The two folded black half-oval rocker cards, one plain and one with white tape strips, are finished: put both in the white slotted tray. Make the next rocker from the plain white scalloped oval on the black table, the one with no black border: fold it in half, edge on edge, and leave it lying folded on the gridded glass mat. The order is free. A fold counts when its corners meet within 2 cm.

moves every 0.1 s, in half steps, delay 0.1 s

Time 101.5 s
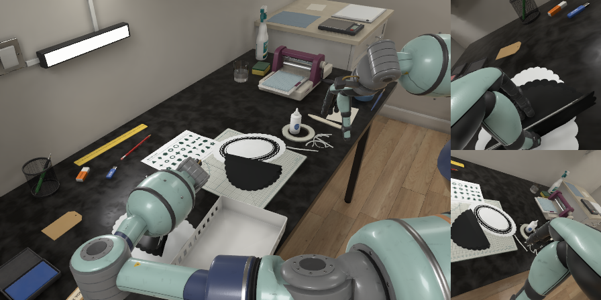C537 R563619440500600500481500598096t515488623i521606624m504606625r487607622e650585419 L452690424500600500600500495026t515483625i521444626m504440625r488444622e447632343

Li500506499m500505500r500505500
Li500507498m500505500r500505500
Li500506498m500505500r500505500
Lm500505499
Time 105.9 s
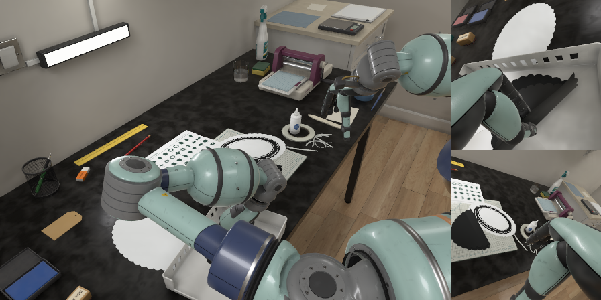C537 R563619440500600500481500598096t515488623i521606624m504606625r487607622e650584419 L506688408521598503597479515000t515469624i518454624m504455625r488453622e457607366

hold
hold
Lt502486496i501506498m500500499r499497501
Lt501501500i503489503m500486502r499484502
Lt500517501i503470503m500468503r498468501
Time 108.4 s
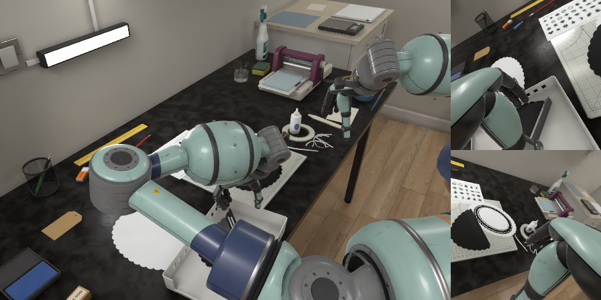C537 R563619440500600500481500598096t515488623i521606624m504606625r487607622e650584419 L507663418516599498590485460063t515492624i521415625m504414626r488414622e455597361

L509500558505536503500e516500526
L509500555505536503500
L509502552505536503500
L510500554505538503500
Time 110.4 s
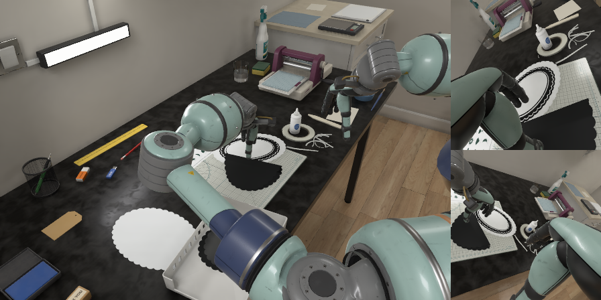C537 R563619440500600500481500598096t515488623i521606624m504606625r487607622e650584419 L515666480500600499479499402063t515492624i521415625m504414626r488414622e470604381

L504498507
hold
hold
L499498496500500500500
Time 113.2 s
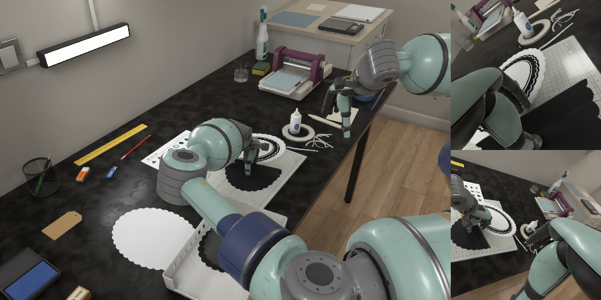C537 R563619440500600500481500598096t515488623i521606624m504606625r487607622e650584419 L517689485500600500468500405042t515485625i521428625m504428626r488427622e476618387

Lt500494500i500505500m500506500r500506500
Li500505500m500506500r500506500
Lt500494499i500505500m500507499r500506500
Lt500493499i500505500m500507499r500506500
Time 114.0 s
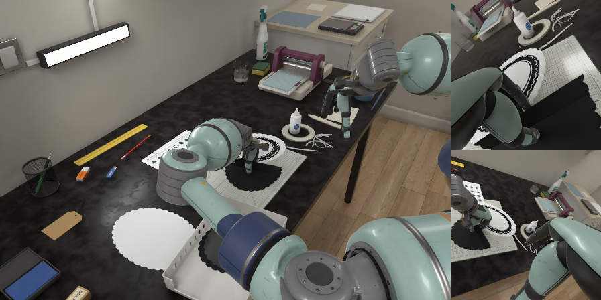C537 R563619440500600500481500598096t515488623i521606624m504606625r487607622e650584419 L517689485500600500468500405021t515476625i521439626m504440626r488441622e476618387

Lt500492499i500506499m500507499r500506499
Lt499493499i500507499m500507499r500506499
Lt499493499i500506499m500507499r500505500
Lt499494500i500505500m500506500r500505500
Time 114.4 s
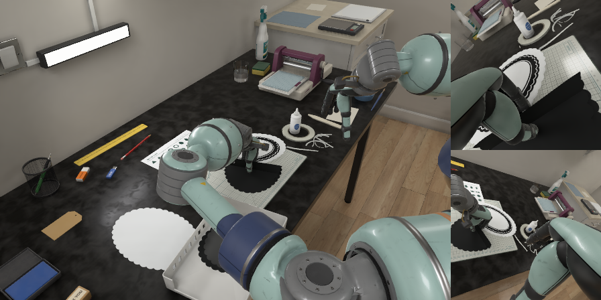C537 R563619440500600500481500598096t515488623i521606624m504606625r487607622e650584419 L517689485500600500468500405008t515470624i521446625m504447626r487448621e476618387

Lt500494500i500505500m500506500r500504500
Lt500494500i500505499m500504499
Lt500493500i500505499
Lt500492500
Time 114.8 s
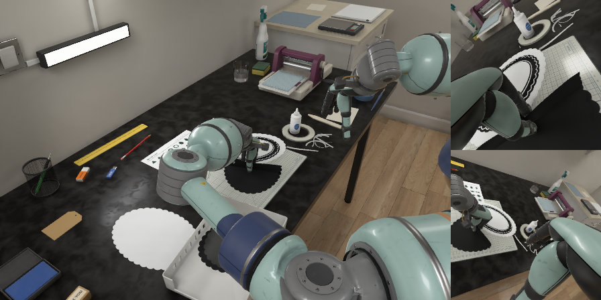C537 R563619439500600500481500598096t515488623i521606624m504606625r487607622e650584419 L517689485500600500468500405000t515466625i521451625m504452626r487453622e476618387

Lt501491497i500504498m500504498
Lt501485494i499510496m500506497
Lt502479491i498514494m501508496
Lt502478492
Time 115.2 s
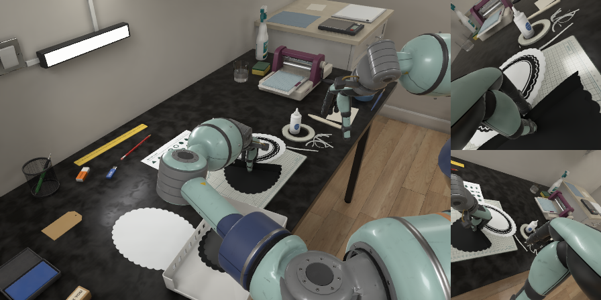C537 R563619440500600500481500598096t515488623i521606624m504606625r487607622e650584419 L517689485500600500468500405000t515465625i521450625m503452626r487453622e476618387

L502492496
L502466496
L503436495500498500500
L501416494500490500500
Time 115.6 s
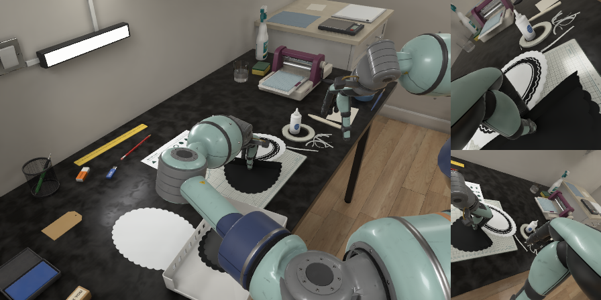C537 R563619440500600500481500598096t515488623i521606624m504606625r487607622e650584419 L517685485500600500468500405000t515464625i517451625m504452626r487453622e476617387

L501410494500480500500e515460509
L502416493500472500500e519456510
L500428487500466500500e518456506
L494440477501462502500e509462498
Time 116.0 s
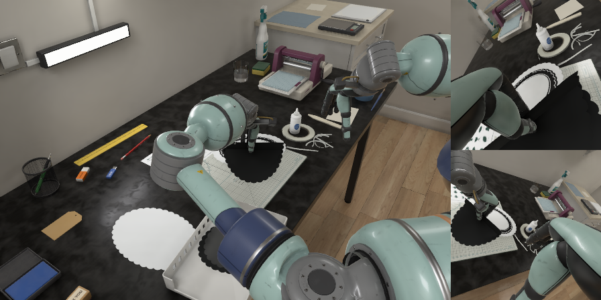C537 R563619440500600500481500598096t515488623i521606624m504606625r487607622e650584419 L517667485500600500484500401000t515464625i517451625m504452626r487453622e475607386

L488456460501462502500
L481470443500464500500
L476484429499464498500
L472492422499462498500
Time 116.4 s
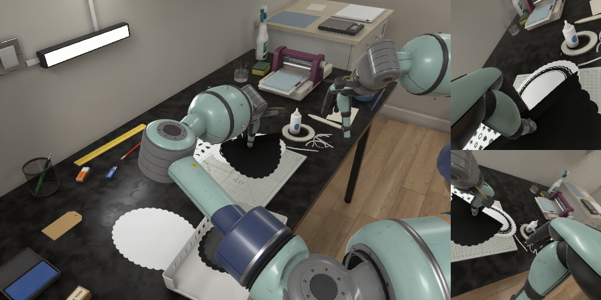C537 R563619440500600500481500598096t515488623i521606624m504606625r487607622e650584419 L514659476500600501511501401000t515464625i517451625m504452626r487453622e472598381

L472496422498462501500e481488477
L472498422498462501500e482492478
L474498421500464500500e482496478
L472500419500462500500e483498480
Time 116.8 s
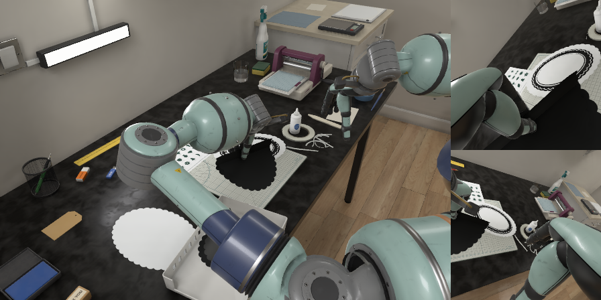C537 R563619440500600500481500598096t515488623i521606624m504606625r487607622e650584419 L508658459500600501539501408000t515464625i517451625m504452626r487453622e464594372

L472500422497462500500e490496485
L474500421497462500500
L474500421497464500500
L474500421497464500500
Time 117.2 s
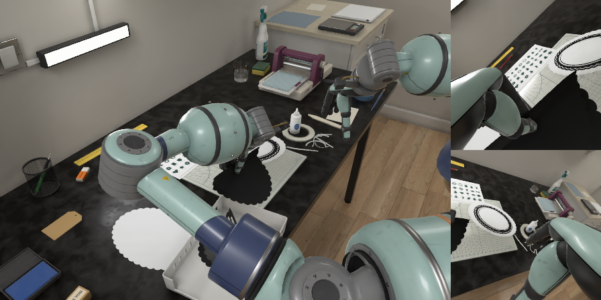C537 R563619440500600500481500598096t515488623i521606624m504606625r487607622e650584419 L502658443500600501562501422000t516464625i517451625m504453626r487453622e459593365

L472500422497462500500
L472498422498462501500
L472498419498462501500e489504483
L472500419499462498500e489502480
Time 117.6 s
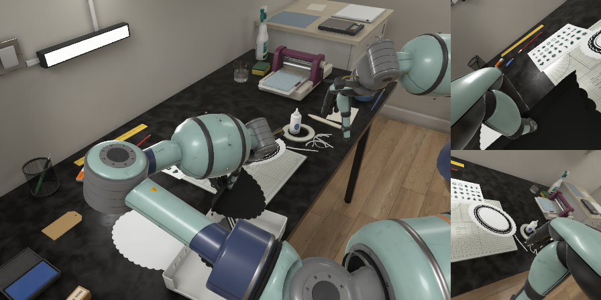C537 R563619440500600500481500598096t515488623i521606624m504606625r487607622e650584419 L496658427499600501581501442000t516464625i517451625m504453626r487453622e455594358

L474500421499464498500e489506480
L474500421497464500500e489508480
L474500421497462500500e489510480
L475500425497464500500e489510480
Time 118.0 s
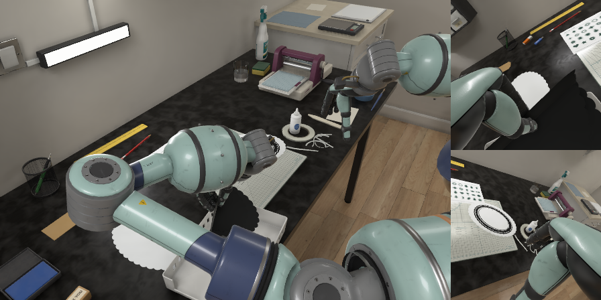C537 R563619440500600500481500598096t515488623i521606624m504606625r487607622e650584419 L490658410500600501594501466000t516463625i517451625m504453626r487453622e451595350

L477500434497468500500
L482500447497474500500
L489500462499482498500
L495498478
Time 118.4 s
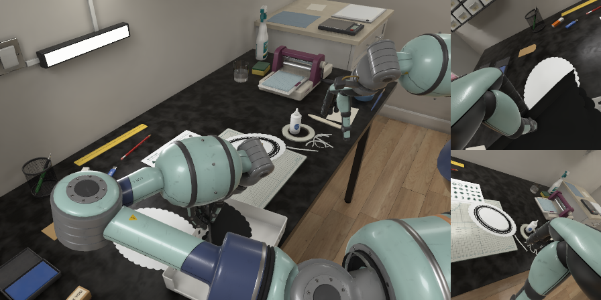C537 R563619439500600500481500598096t515488623i521606624m504606625r487607622e650584419 L486658398500600500599500487000t517463625i517451625m504453626r487453622e448597343

hold
L500498497498500501500
hold
L502504499
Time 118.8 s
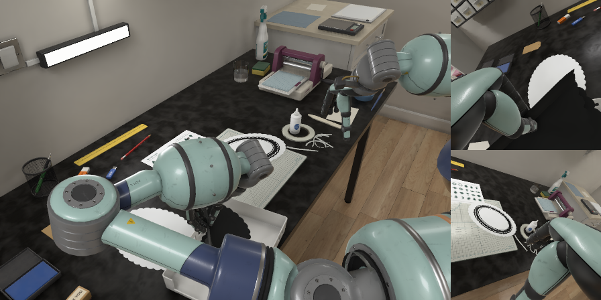C537 R563619440500600500481500598096t515488623i521606624m504606625r487607622e650584419 L485658396500600500599500489000t517463625i517451625m504453626r487453622e447598341

L500524500
L498546501
L497562500
L499566498e506518529
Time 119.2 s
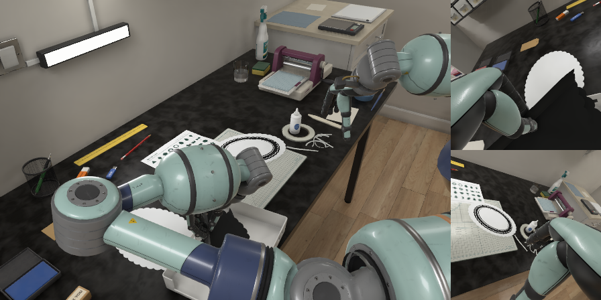C537 R563619439500600500481500598096t515488623i521606624m504606625r487607622e650584419 L485665397500600500599500489000t517463625i517451625m504453626r487453622e447600343

L499566498
L502562499
L500556497
L500544497
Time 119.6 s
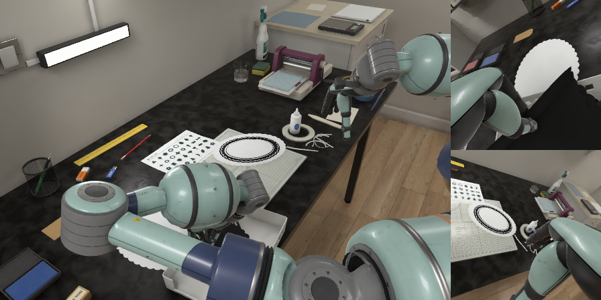C537 R563619440500600500481500598096t515488623i521606624m504606625r487607622e650584419 L485679397500600500599500489000t517463625i517451625m504452626r487453622e447605346

L500534497
L500524497500502500500
L500512497
hold
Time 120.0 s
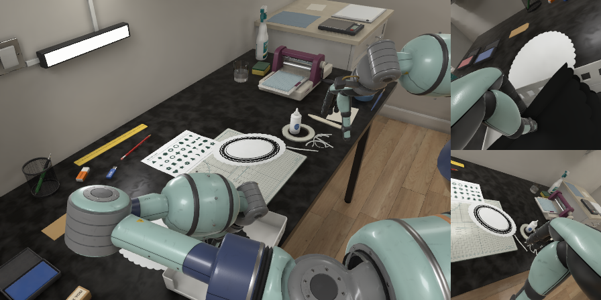C537 R563619440500600500481500598096t515488623i521606624m504606625r487607622e650584419 L485686397500600500599500488000t517463625i517451625m504453626r487453622e448608348

hold
Rt500502501i500498501m500498500r500498500 Lt500481493m500505497
Rt500505501i500495501m500495500r500495500 Lt499492497i503502499m499494500r499490502
Rt500504501 Lt499512500i503485502m499474503r498476502
Rt500504501i500495500m500495500r500495500 Lt498525500i502471501m500468502r498467501
Rt500505501i500498500m500499500 L500500497t498529500i502469499m501476500r500477499
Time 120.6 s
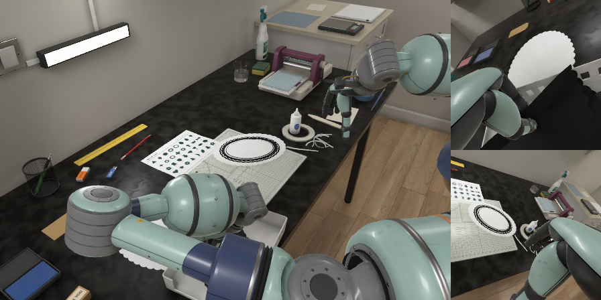C537 R563619440500600500481500598094t515492624i521601625m504602625r488602622e650584419 L485686397500600500599500488011t516466625i520443626m503439627r486438624e447608348

Rt500512502i500494501m500498500 Lt499525498i501477498m501486497r502490498
Rt500501500i500499500r500499500 Lt500516497i501491499m500493498r502494498
Rt500505501i500496501m500497500
Rt500495499i500503500m500499500 L500492497
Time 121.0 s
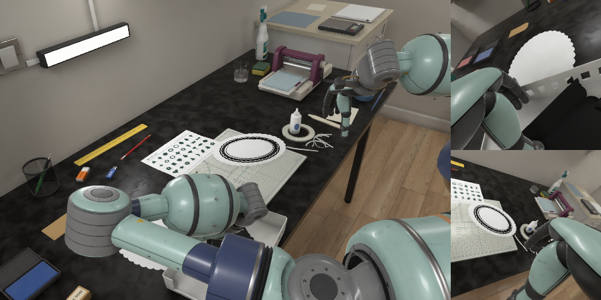C537 R563619440500600500481500598084t515499625i521596626m504600625r488599622e650584419 L485686397500600500599500488063t515496623i521416625m504419625r487419622e448608348

Ri500502500 L500466497t500501500i500501500e505482506
L500438497500502500500t500495501e501472494
L499418498501512502500t500492502e496470480
L488416502503522500500e492478462
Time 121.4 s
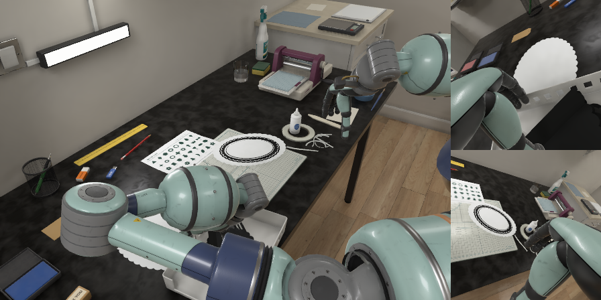C537 R563619440500600500481500598088t515496625i521598626m504599625r488599622e650584419 L485677397500600500599500487063t515496623i521417625m504417625r487417621e447605346

L461444519503528500500t500495501
R496504493500498500500 L436476535501530502500
R483522486499486498500 L419504546501528502500
R469540479496474498500 L414520550503526500500
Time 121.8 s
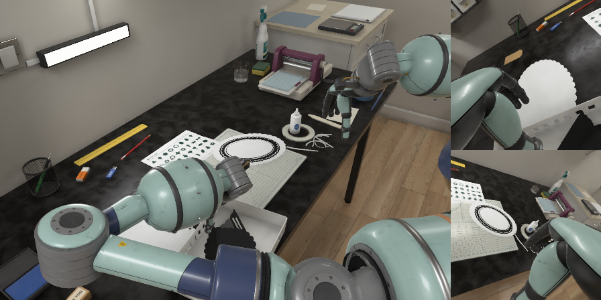C537 R563620439500600500480500598088t515495625i521598626m504599625r488599622e650584419 L475667402500600501594501467057t515490624i521417625m504417625r487417621e444605333

R463550474495468497500 L413528548503526500500
R459554469495464497500 L414528547503526500500
R458554467494464499500 L425524541503524500500
R460554468494464499500 L440518534504520502500
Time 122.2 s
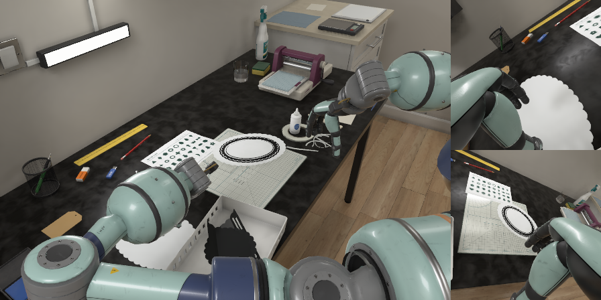C537 R555631433503600496456505590088t515495625i521598626m504599625r488599622e647590421 L457673413501600502586501449057t515489624i521417625m504417625r487417621e442611323

R462554469493466498500 L458512524504514502500
R459554469493466498500 L471508516503510500500
R459554469496464498500 L485504507
R458556467496464498500
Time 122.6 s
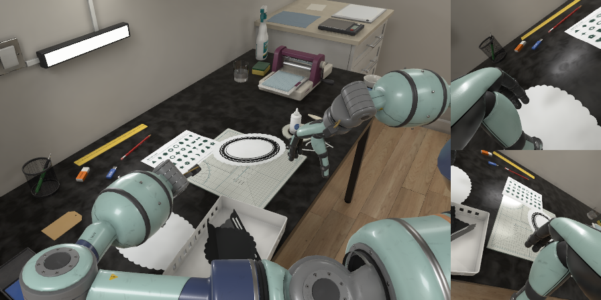C537 R546643427506600493435510575088t515495625i521598626m504599625r488599622e642598424 L449676418501600504581502441057t515489624i521417625m504417625r487417621e442613321

R460554468493466498500
R460554468493466498500
R459554469494464499500 L500500497
R459552469494464499500
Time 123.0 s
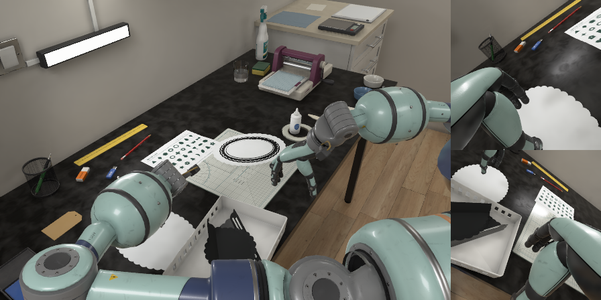C537 R537655420511599491418514555088t515495625i521598626m504599625r488599622e635606425 L449676419501600504581502441057t515489624i521417625m504417625r487417621e442613321

R462550469496468498500
R467548473496470498500
R474536478496476498500
R480526482497482500500
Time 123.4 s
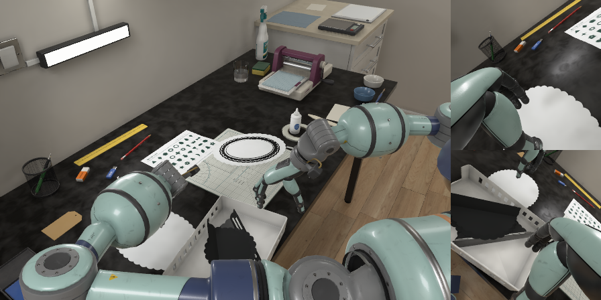C537 R530666415514599490407517533088t515495625i521598626m504599625r488599622e628614425 L449676419501600504581502441057t515489624i521417625m504417625r487417621e442613321

R490512490
R499504496500498500500
hold
hold
R500498497
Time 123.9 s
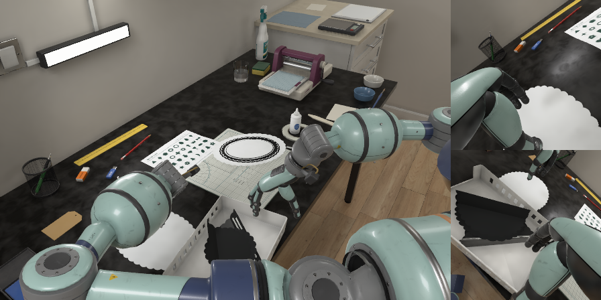C537 R528668413515598490406517528088t515495625i521598626m504599625r488599622e625617424 L449676419501600504581502441057t515489624i521417625m504417625r487417621e442613321

hold
R499496496
R501496494
hold
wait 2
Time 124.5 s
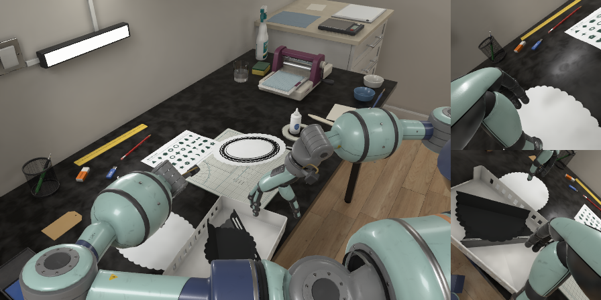C537 R528668413515598490406517528088t515495625i521598626m504599625r488599622e625616424 L449676419501600504581502441057t515489624i521417625m504417625r487417621e442613321

Lt500502500i500496500m500499500
Lt500514500i500483497m500490499r500495500
Lt499530496i500471493m500475495r500482498
Lt499539487i500464487m500465490r500466492
Lt499532483i500469484m500468487r500466488
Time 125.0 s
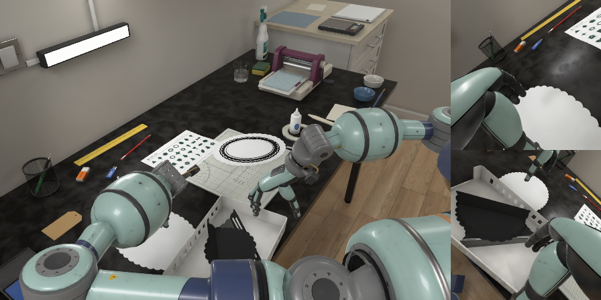C537 R528668413515598490406517528088t515495625i521598626m504599625r488599622e625616424 L449676419501600504581502441096t514509624i521396621m504401623r487406621e442613321

Lt500520486m500475487r500471486
Lt499508491i500491493r500484490
Lt501504496r500491494
Lt501501498m501500500r500499500
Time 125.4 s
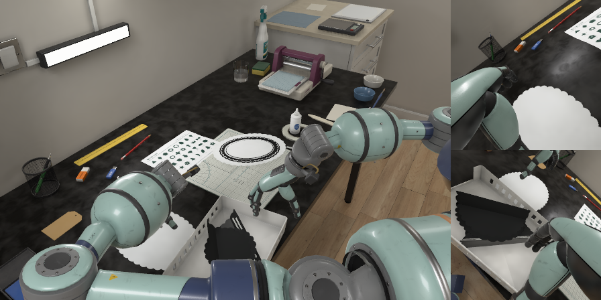C537 R528668413515598490406517528088t515495625i521598626m504599625r488599622e625616424 L449676419501600504581502441096t514536607i521371607m504371609r487372606e442613321

R499512493 L501514494t501497503i500504503m500505504r500505504
R495534488 L500536490t501493506i500507506m500509507r500509507
R495550488 L497554490498500501500t500490509i500510509m500505505r500505504e500510528
R498554494 L498560494t500491507i500504504m500505504r500504504e501512536
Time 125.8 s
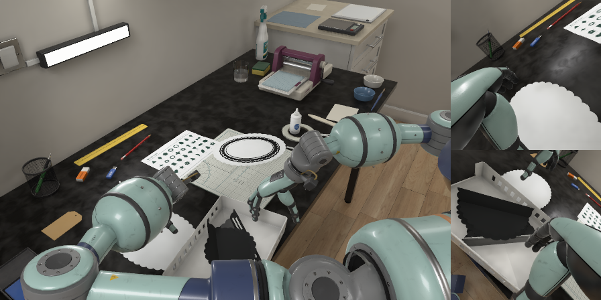C537 R527673412515598490406517528088t515495625i521598626m504599625r488599622e625618424 L449681418501600504581502441096t515532610i521375611m504376614r487377610e442614321

R500552497 L500556497t500499501i500504503m500504503r500503503
R502542499 L502544499t500501499i500503502
R503532497 L500534497t500501499
R502520496 L500524497t500499501
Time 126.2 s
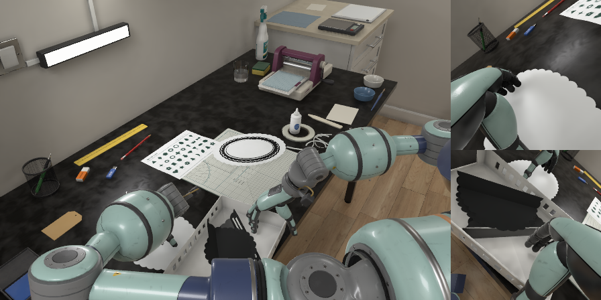C537 R527683412515598490406517528088t515495625i521598626m504599625r488599622e624625424 L448693418500600503581502441096t515528614i521380616m504381617r487380614e442616324

R502512496 L500514497t500497501
R500506497 Li500504502m500502501r500503502
Lt500492504i500507503m500505502r500507504
Lt501489505i500509504m500507503r500507505
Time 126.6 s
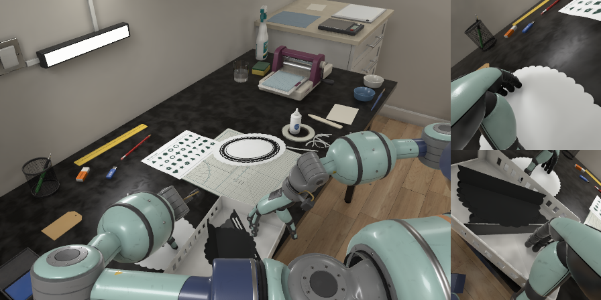C537 R527686412515598490406517528088t515495625i521598626m504599625r488599622e624626424 L449694417501600503581501441096t515526614i521383617m503379617r487382615e442617325

Lt501491505i500506503r500505503
Lt501492504i500504502m501506502
L497510497t501489505i500505502m501506502r500503501
L490512500500498500500t501475508i500513504m501511503
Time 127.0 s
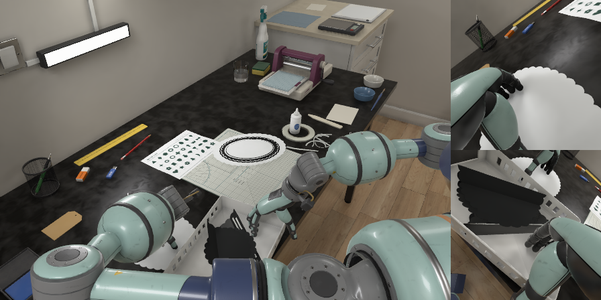C537 R527686412515598490406517528088t515495625i521598626m504599625r488599622e624626424 L449694418501600504581501441096t515525616i521387620m504382618r487387618e442617325

L479512509t502460509i500522506m500515504r500503502
L470512514501496502500t502458508i499523506m500515504
L464514516500494503500t503460506i499519504m500511503r500503502
L460518517498490501500t502460504i499520505m500512504r500505502
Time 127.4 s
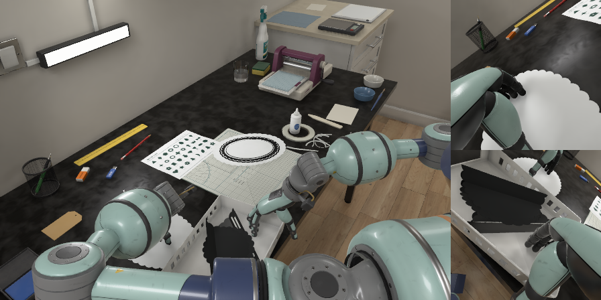C537 R528685411515598490406517528088t515495625i521598626m504599625r488599622e624626424 L445692420501600504582501442096t515514621i521401624m504396622r488390620e442616326

L464520516500488503500t501466505i500515504m500511503r500508501
L473522512500486503500t501478505i500509503m500507503r500510500
L481524508500486503500t502489503i500501500m500501501r500508500
Lt503495501i500496499m500498500r500505500
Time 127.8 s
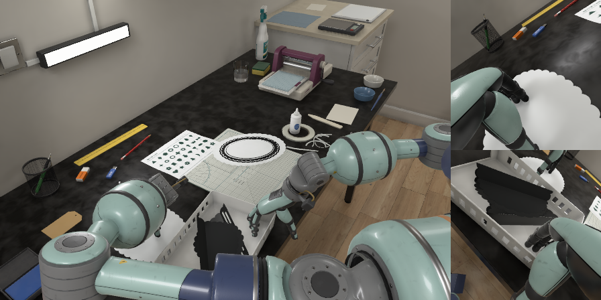C537 R528685411515598491406517528088t515495625i521598626m504599625r488599622e624626424 L440692424501600504586501449080t511503625i521411628m504405626r488400621e443615330

R497502500499498498500 Lt504497501i500494499r500504500
Lt505495502i500497498m499500500r500504500
L493524495t505496501i500496498m500501500r500506500
Lt505498501i500494498m500501500
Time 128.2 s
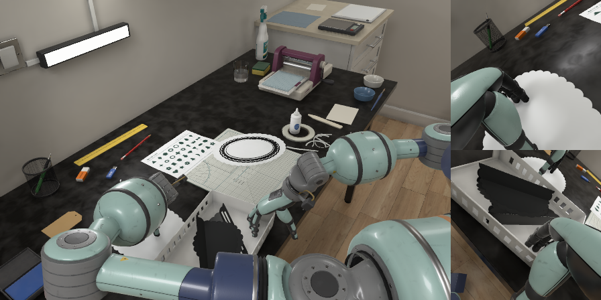C537 R528685411515598490405517527088t515495625i521598626m504599625r488599622e624626424 L439692425501600504587502451083t510506624i521411627m504404625r488405621e443615332

Lt505498501
R497500500 L499520493t505497501
R493500504 L499508493499500498500t502506498i500488496m500489497r500489498
R486500509 L498496491495502494500t503520491i500473488m500474490r500474492
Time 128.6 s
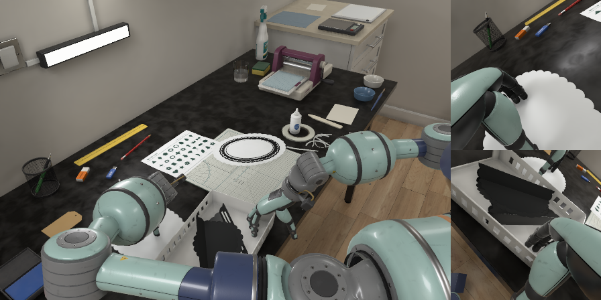C537 R527686412515598490405517527088t515495625i521598626m504599625r488599622e624626424 L439692425501600504587501451086t511507624i521406626m504405625r488409622e443615332

R480498514 L500486490490506485500t502528484i500471486m499470487r500464484
R476498515 L504478489487510475500t500523485i500475485m499477488r500472486
R474498516 L510478487484512471500t501512491m500486491r500485491
R476502515 L508484488483512470500t502505495r500494496
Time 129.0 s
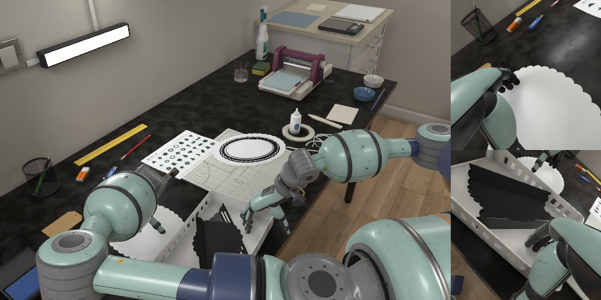C537 R523686415516598490405518527088t515495625i521598626m504599625r488599622e621626423 L440689423515599495583485447096t513533610i521374610m504375612r488373607e443615330

R480506511 L505496491484510471500t502502497
R488508507 L505504493488508476500m500499499
R494508502 L505510496
R499508498 L503512495497502497500
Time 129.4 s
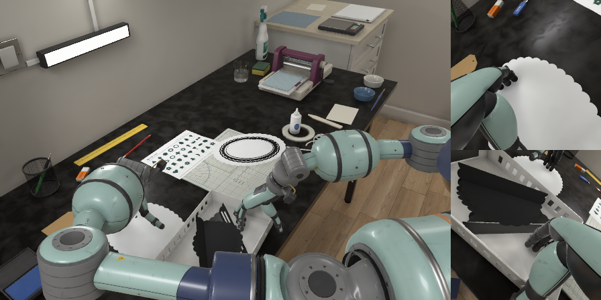C537 R519687418515598490405518527088t515495625i521598626m504598625r488599622e617627422 L441688422532593484575465444096t515536606i521370607m503369607r488369605e443614331

L502514496
Lm501502502
R502506499 Lm502502503
hold
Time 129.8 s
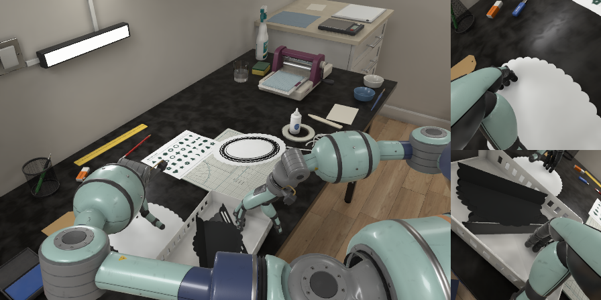C537 R519687418515598491405517527088t515495625i521598626m504598625r488599622e617628422 L442689422531594485575466443096t515536606i521370607m502369606r488369605e443614332

hold
Lm503501503
Rm500502501
Lm503501503
hold
R503510497 Lm503501503
R505512496
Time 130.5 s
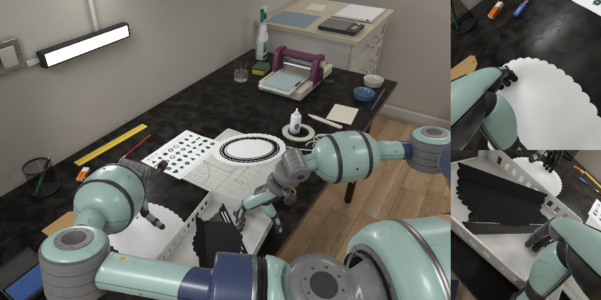C537 R519687418514599491405516527088t515495625i521598626m504599625r488599622e617628422 L441689422530594485576467444096t515536606i521370607m503369608r488369605e443614332

R509512492 Lm504501503
R515512487
R523512481
R529512476m501496501 L503510495m504501502
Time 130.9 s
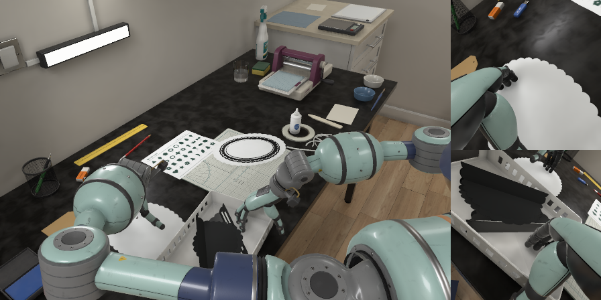C537 R520687417513599491405515528091t515495625i521598626m503604625r488599622e618628422 L441689422530594485576467444096t515536606i521370607m504370609r488369605e443614332

R531512475m501494502 L503510495495500494500
R528514477m501492502 L503510497496498493500m503502501
R522514482m501491502 L506512501496494493500
R517514486m502490502 L507512502496492495500
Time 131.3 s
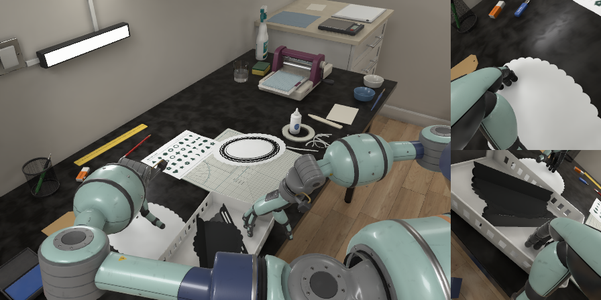C537 R525687413512599492405514528091t515495625i521598626m503604625r488599622e623628423 L441689422531594486577467445096t515536606i521370607m505369608r488369605e443614332

Rm502490502 L505510503496490495500
R509512495 L505508503495488494500
Rm501492501 L505510503495488494500m502502502
L504510502496492495500
